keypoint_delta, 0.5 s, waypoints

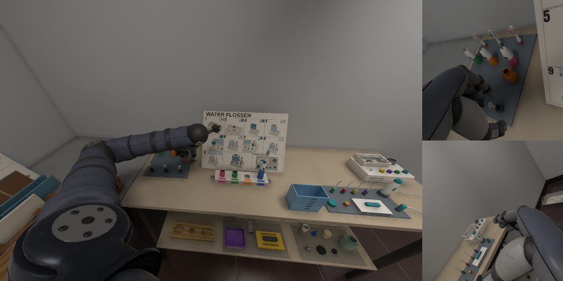R 550 277 -127, -14 21 97, 99 -3 15, 96, tips 15 -12 123, 21 106 124, 4 106 125, -13 107 122, -28 104 102. L -102 455 484, 0 100 0, 65 0 -76, 24, tips 15 -19 124, 15 -73 126, 7 -43 74, -10 -40 66, -21 -39 60. Base. Head 36 36. Camera 567, 0 59 81, 100 0 0

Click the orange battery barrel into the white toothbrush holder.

R500500500 L470510543518501525480501476t500500500m500500500r500500500l500500500 B500500500 E500500
